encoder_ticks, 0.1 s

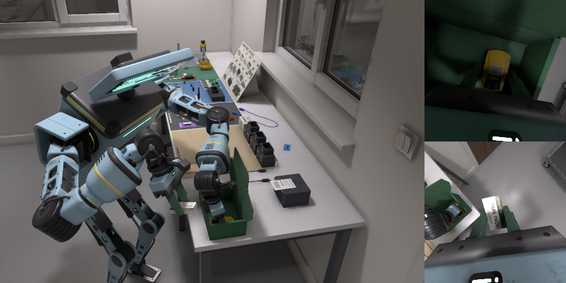R joints 114 52 -50 109 77 -105 39, 549 -288 1055, 42 6 -90, 17 -99 1, 35. L joints 116 -1 -102 74 73 -85 118, 553 -27 777, 22 19 -96, 64 -77 0, 61. Torso joints 350. Base. Camera 973 -936 1746, -39 76 -53, 89 46 1
3342,2636,1474,3284,2929,848,2494,35,3367,2035,886,2889,2879,1081,3391,61,350,0,0,2048

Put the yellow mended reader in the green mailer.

3351,2630,1465,3287,2933,847,2504,32,3414,2042,897,2912,2917,1059,3392,61,346,0,0,2048
